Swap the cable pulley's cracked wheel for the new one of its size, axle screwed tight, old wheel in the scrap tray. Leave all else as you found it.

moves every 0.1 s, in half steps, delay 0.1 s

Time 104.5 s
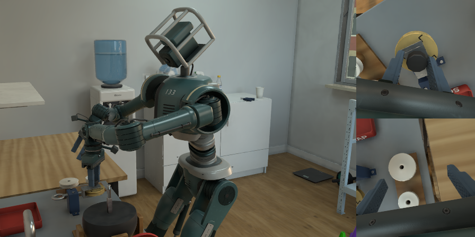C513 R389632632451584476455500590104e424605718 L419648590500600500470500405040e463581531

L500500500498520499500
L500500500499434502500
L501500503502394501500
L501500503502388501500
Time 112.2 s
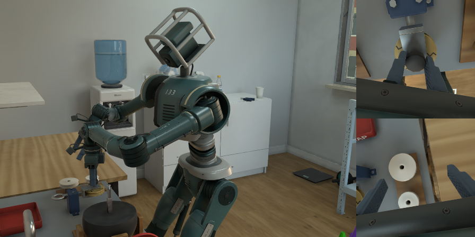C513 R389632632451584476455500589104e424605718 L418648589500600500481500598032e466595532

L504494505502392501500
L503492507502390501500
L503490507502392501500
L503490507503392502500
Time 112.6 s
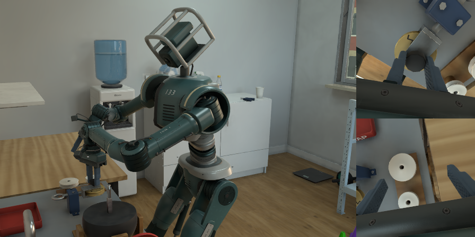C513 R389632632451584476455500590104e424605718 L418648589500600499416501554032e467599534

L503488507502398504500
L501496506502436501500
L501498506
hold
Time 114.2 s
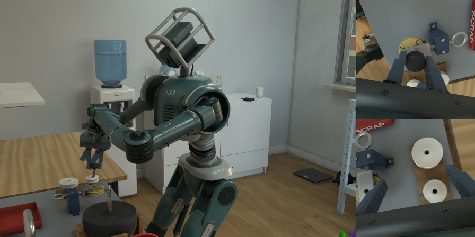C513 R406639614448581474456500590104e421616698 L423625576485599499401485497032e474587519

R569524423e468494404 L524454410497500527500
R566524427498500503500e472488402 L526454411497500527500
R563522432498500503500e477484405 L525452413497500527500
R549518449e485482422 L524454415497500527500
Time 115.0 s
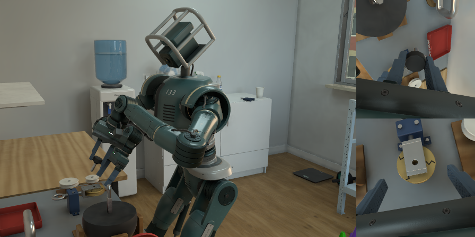C513 R425645593445579472455500589104e414612670 L433608543451587495413451499032e511582497

hold
hold
R500500500
R498502499500500500492
R491512496e493488500
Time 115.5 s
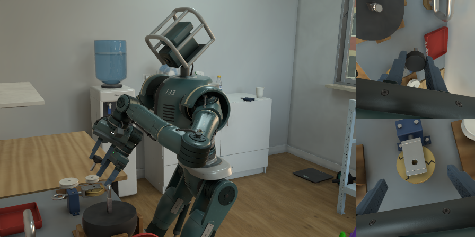C513 R425645593445579472455500589103e414612670 L433607542450587494413450499032e512582497

R480524491e486476500
R470534487e484474499
R468538486e486474495
R473532487e486474493
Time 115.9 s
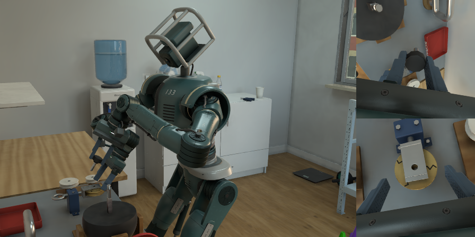C513 R420651591445579473455500589096e411607669 L433607542450587494413450499032e512582497

R480524491500502500500e488476492
R489514495e494488494
Re497494498
hold
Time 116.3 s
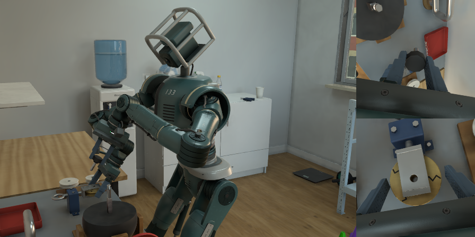C513 R416656589444579473456500590096e409604668 L433607542450587494413450499032e512582497

R500498500500500500469
hold
R500500500
hold
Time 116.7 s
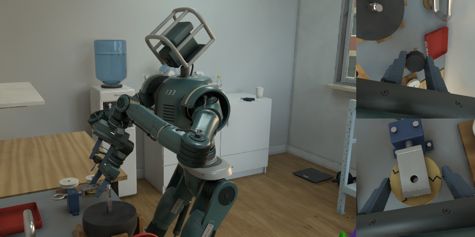C513 R416655589444579473456500590083e409603668 L433607542450587494413450499032e512582497

hold
hold
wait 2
R520500509
R540500520e499498494
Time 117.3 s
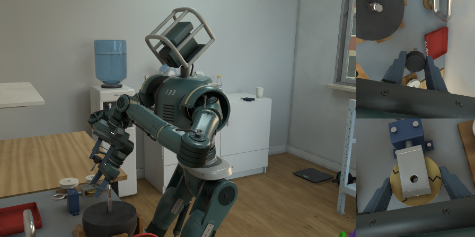C513 R417655590444579473456500590079e409604668 L433607542450587494413450499032e512582497

R554500527e493482481
R558498529501500498500e491474474
R554496527e495478472
R546492524501500498500e496480473
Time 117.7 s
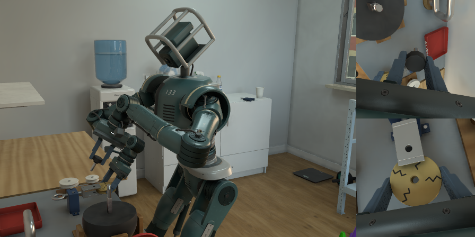C513 R428655595445579473456500590079e408601665 L433607542450587494413450499032e512582497

R532480517502500494500e491466477
R516464508505500489500e484450484
R500440500508500484500e481442499
R487428491511498481500
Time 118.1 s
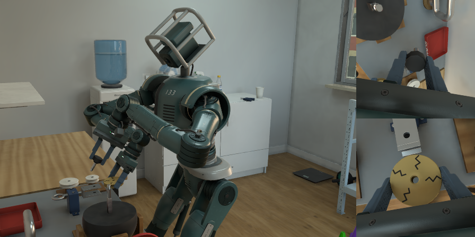C513 R434647598451584476456500590079e405590660 L433607542450587494413450499032e512582497

R454444476508498484500
R423468460506496492500
R407488452502494497500
R405496451
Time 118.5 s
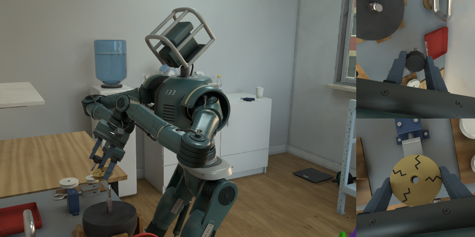C513 R420639590459589479453500588079e403583665 L433607542450587494413450499032e512582497

R404498450499496502500
R402500448499494502500
R404502450499494502500
R407500449499494502500
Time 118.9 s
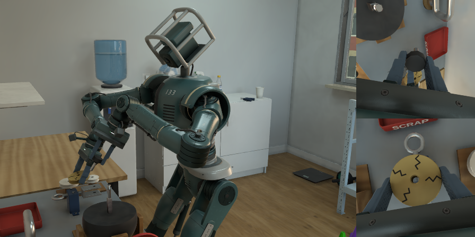C513 R399639579460589477450500587079e403581664 L433607542450587494413450499032e512582497

R405500448499494502500
R404500450499494502500
R404502450499494502500
R405502451499494502500
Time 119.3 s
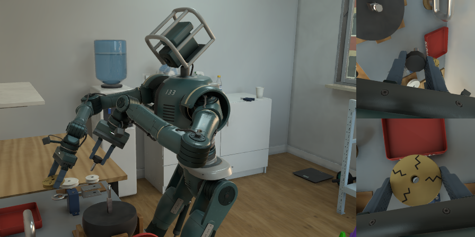C513 R381639570461588475447500585079e404581659 L433607542450587494413450499032e512582497

R408506450499494502500
R412512452500494500500
R429538462502494501500
R453564473501494503500
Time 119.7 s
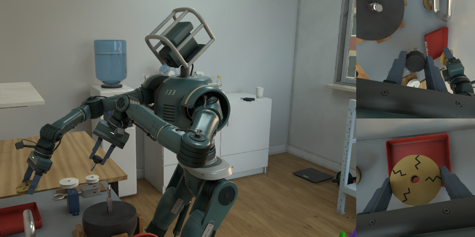C513 R361641560462589473443501582079e408582646 L433607542450587494413450499032e512582497

R478568485
R493552496499498502500
R500528500
hold
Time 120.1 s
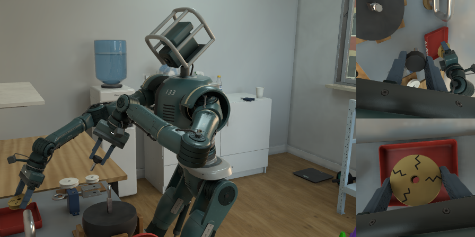C513 R356653557462588472441501581079e414589636 L433607542450587494413450499032e512582497

R503502499
hold
hold
hold
R500514500
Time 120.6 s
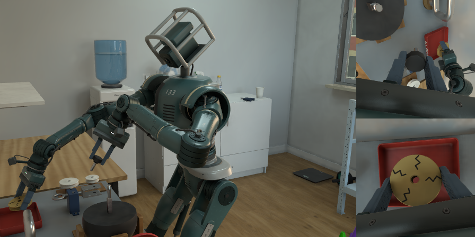C513 R357654557462588472441500581079e415589636 L433607542450587494413450499032e512582497

R500530500
R501544498
R501548498
R501538498
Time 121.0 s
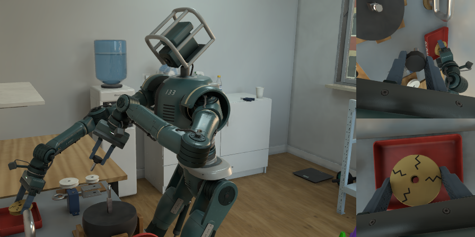C513 R357661557462588472441500581079e419594631 L433607542450587494413450499032e512582497

R501526498
R501518498
R500516500500500500515
hold
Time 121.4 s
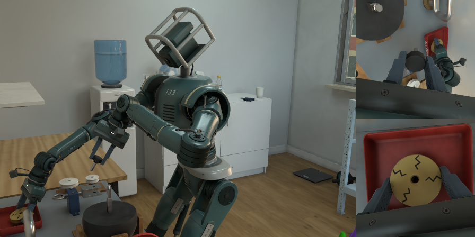C513 R357666557462588472441500581079e423595628 L433607542450587494413450499032e512582497

R500502500
hold
hold
hold
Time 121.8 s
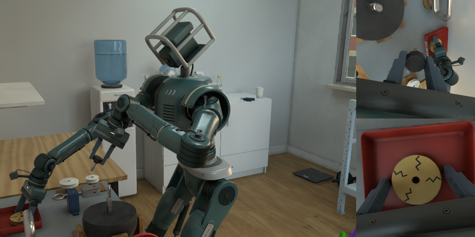C513 R357667557462588472441500581094e424596626 L433607542450587494413450499032e512582497

R500478500
R500450500499502502500
R498422503499504504500
R501408506498506503510
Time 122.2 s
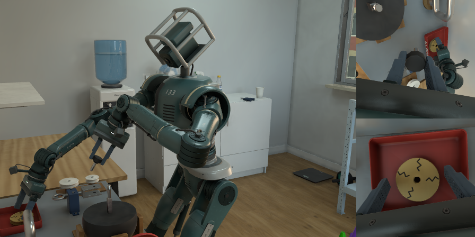C513 R357660557461588472442500582094e419594632 L433607542450587494413450499032e512582497

R510412524498506503500
R522430546499506502500
R535456567499506502500
R545480583498504503500
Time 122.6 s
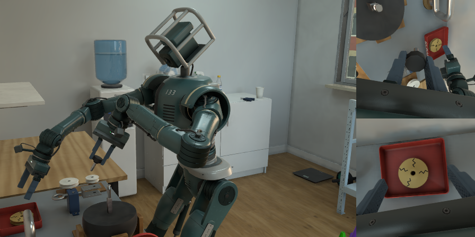C513 R361642566457586473447500585104e406583652 L433607542450587494413450499032e512582497

R550498597498504503500
R551502600499506502500
R552502598499506502500
R552502598499504502500
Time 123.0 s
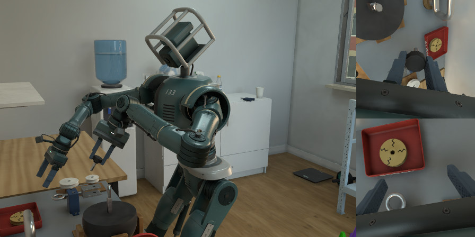C513 R370641584453584473450500586104e402582670 L433607542450587494413450499032e512582497

R551508600499504502500
R551514600499506502500e513500591
R550526594499506502500e519506583
R546540586499506502500e523514576
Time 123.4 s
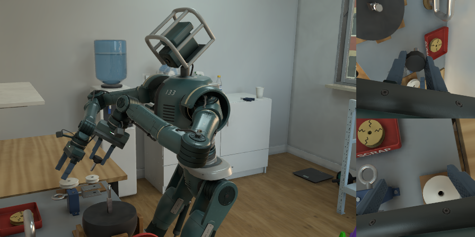C513 R381643606450583474453500588104e404582691 L433607542450587494413450499032e512582497

R537542571
R527534550500502500500
R515522527
hold
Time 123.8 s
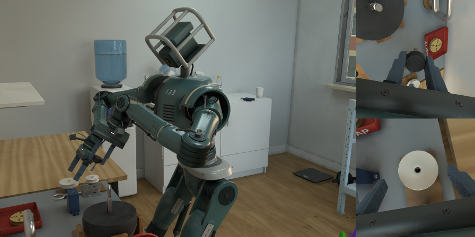C513 R388650619449582475456500590104e408585704 L433607542450587494413450499032e512582497

R499502502500500500500
hold
R500500500500502500492
R497508498
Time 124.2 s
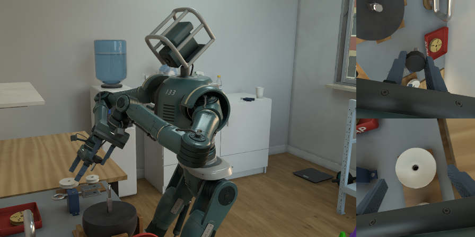C513 R388651620449582475456500590100e409586705 L433607542450587494413450499032e512582497

R487518494
R480528491
R476536489
R479536488
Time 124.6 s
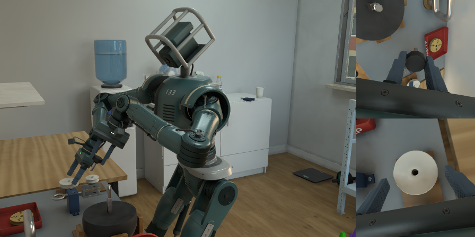C513 R385656618449582475456500590096e409587704 L433607542450587494413450499032e512582497

R482528490
R489516495
hold
R500500500
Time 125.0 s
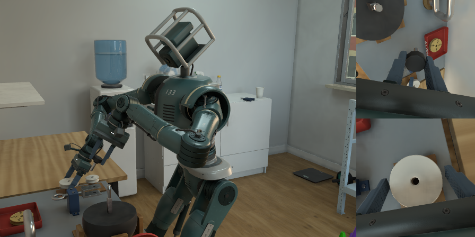C513 R382661617449582475456500590096e408590701 L433607542450587494413450499032e512582497

R500500500500498500469
R500500500
hold
hold
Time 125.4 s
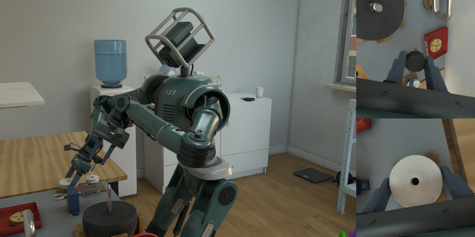C513 R382661617449582475455500590080e408590701 L433607542450587494413450499032e512582497

hold
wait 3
R500478500
R503454499e495474504
R510438500e496470507
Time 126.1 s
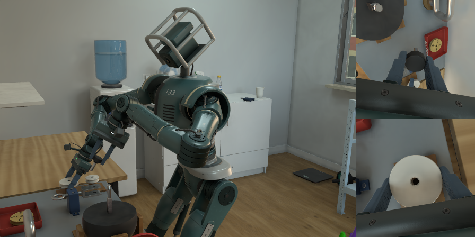C513 R382657617449582474456500590079e408588702 L433607542450587494413450499032e512582497

R523438498e496470507
R549456495
R577480494
R595494492
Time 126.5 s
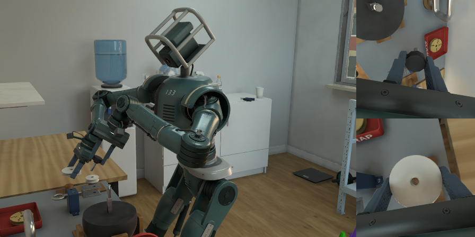C513 R390647616449582474455500590079e407585702 L433607542450587494413450499032e512582497

R602498492
R607500492e493526449
R606502489
R602508477
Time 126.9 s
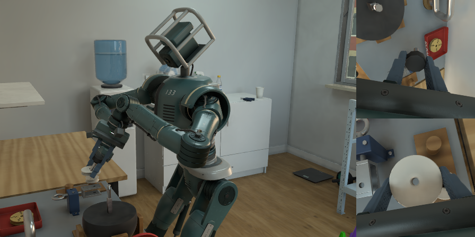C513 R410646615449582475455500590079e406589695 L433607542450587494413450499032e512582497

R594518464e499540398
R569530445e497510380
R544540431e503502384
R523536441e508496414
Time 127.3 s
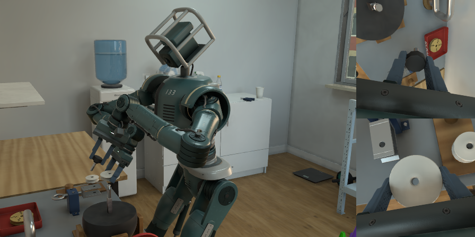C513 R430652605449582475456500590079e406596668 L433607542450587494413450499032e512582497

R514526458e506490441
R506512480e503490471
R502504494
hold
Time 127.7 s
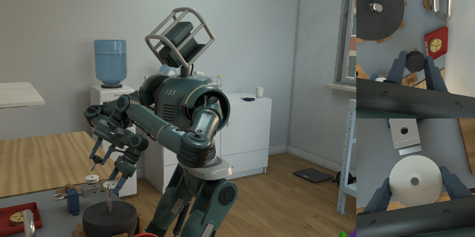C513 R433656597449582475456500590079e407595660 L433607542450587494413450499032e512582497

hold
R487498494
R473498487
R467500485
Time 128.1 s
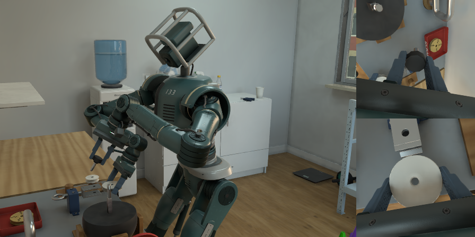C513 R431656596449582475456500590079e407594660 L433607542450587494413450499032e512582497

R468500486
R467500485
R466498482
R468498483
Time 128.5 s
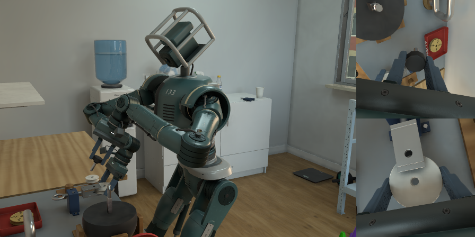C513 R424656593449582475456500590079e406592662 L433607542450587494413450499032e512582497

R468500486
R470500487e497490501
R473500487e497488498
R484500492
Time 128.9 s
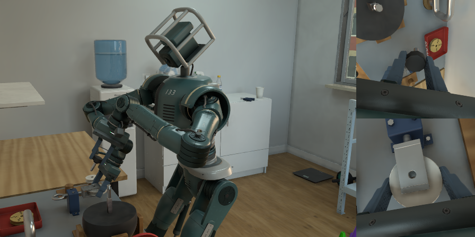C513 R416656589449582475456500590079e405590663 L433607542450587494413450499032e512582497

hold
hold
R500500500500502500515
hold
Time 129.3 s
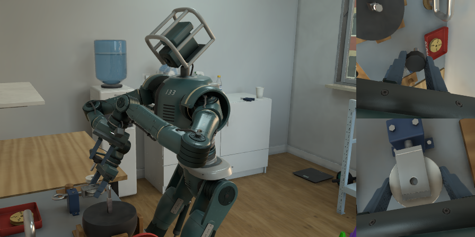C513 R416656589449582475456500590081e405589663 L433607542450587494413450499032e512582497

R500500500500500500500
hold
R502498501
R511484505
R519468511 L499502504
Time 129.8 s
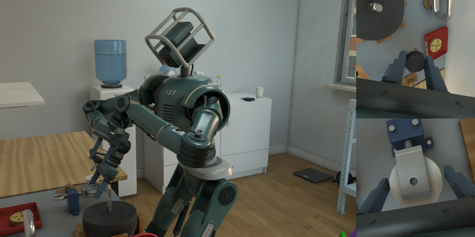C513 R416656589449582475456500590094e405589663 L433607542450587494413450499032e512582497

R523452520 L495508518501500496500
R517446528500500500510 L489516538500500490500
R494456542 L480524561501500484500
R467468553e487466569 L474530581503500478500
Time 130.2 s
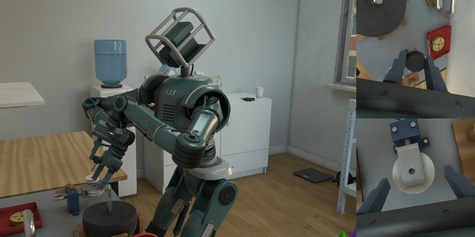C513 R420647593449582475456500590096e403586665 L431609547454588494412453499032e506583499

R448476563501500498500e493464589 L472534592502500475500
R437478571e500460604 L473536593501500477500
R436480573501500498500 L472536592501500477500
R436480573501500498500 L472536592504500476500
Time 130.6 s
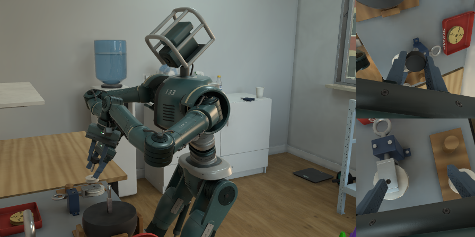C513 R410641606449582475456500590104e402578684 L425616565470595496405470498032e484586510

R434480573501500498500 L473540593504500476500
R435478572501500498500 L475546587502500475500
R439480570 L485558562502500475500
R442480565501500498500e539478575 L494566534503500478500
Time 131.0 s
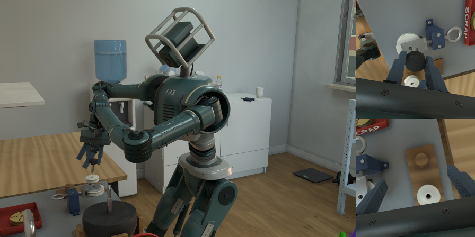C513 R394636624451583475456500590104e410572712 L419627587491600498400491497032e466590531

R456484547 L498558513503500488500
R472490531 L499542504501500496500
R484496516 L500522500
hold
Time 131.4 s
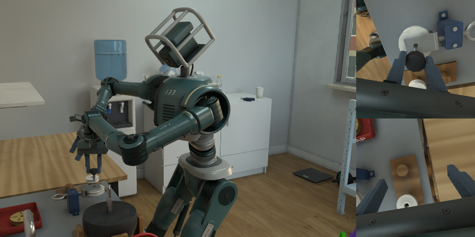C513 R386633633451584475455500589104e415569720 L418637590500600500400500497032e465594533

R500500500
hold
L500500500
L500510500
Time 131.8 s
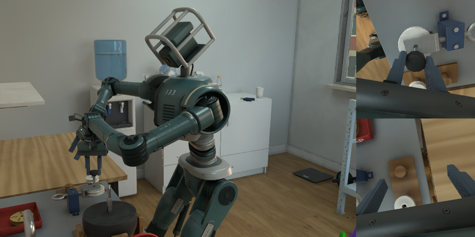C513 R385633634451584475455500590104e415569720 L419638590500600500400500497032e465594533

L500518500
L500522500
L500522500
L500524500
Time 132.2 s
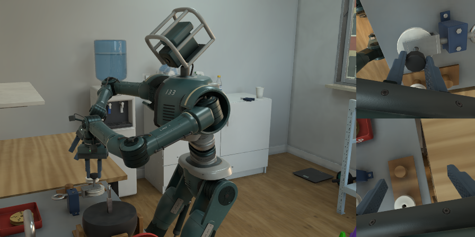C513 R385633634451584476456500590104e415569720 L419642590500600499400500497032e466596533

L500524500
L502522501
L501518503503508499500
L501512503501544498500
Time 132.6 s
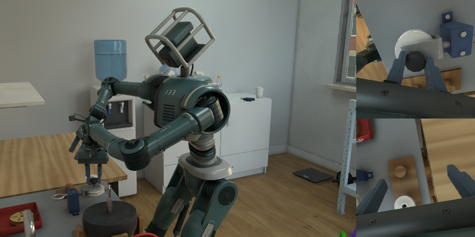C513 R385633634451584476455500590104e415569720 L418647589500600499400500499033e467598534

L502506504501584498500
L502502504501604498500
L502502504499608497500
L501502503499608497500
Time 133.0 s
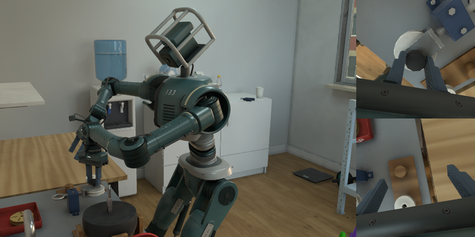C513 R385633634451584476455500590104e415569720 L418648589499600500416499555032e466595533

L501502503498608496500
L501502503498608496500
L501502503498608496500
L501502503498608496500
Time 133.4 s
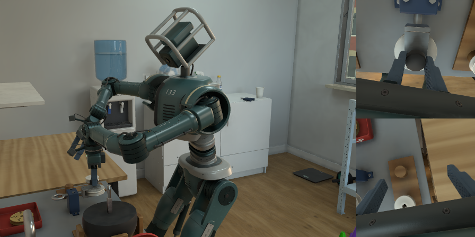C513 R385633634451584476455500590104e415569720 L418648589500600500490500600032e465590531

L501502503498608499500
L501502503498608499500
L499500504498608499500
L501500506498608499500
